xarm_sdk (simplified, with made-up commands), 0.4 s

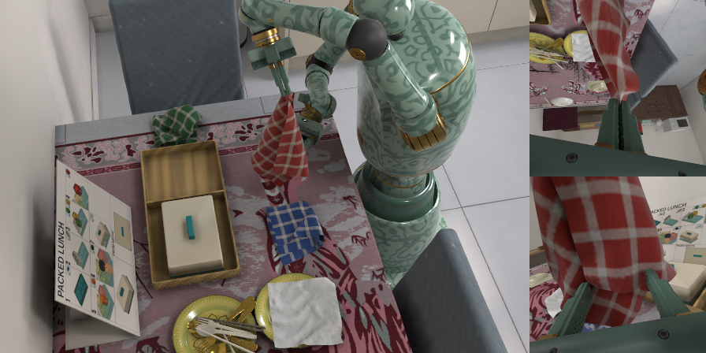R 411 97 195, 67 75 0, 75 -67 0, 66. L 423 130 462, -21 67 -72, -96 0 28, 2. Base. Camera 675 1277 1629, -10 -61 -79, -98 19 -1
right.set_servo_cartesian([411.4, 97.2, 195.0, 46.2, -89.7, -178.0])
right.set_gripper_position(513)
left.set_servo_cartesian([423.0, 130.0, 461.8, 158.7, 39.9, -103.8])
left.set_gripper_position(18)
base.move(0.0, 0.0, 0.0)

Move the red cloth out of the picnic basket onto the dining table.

right.set_servo_cartesian([414.7, 100.9, 195.9, 47.2, -89.7, -178.9])
left.set_servo_cartesian([422.9, 130.0, 461.8, 158.6, 39.8, -103.9])
left.set_gripper_position(11)
base.move(0.0, -0.2, 0.0)
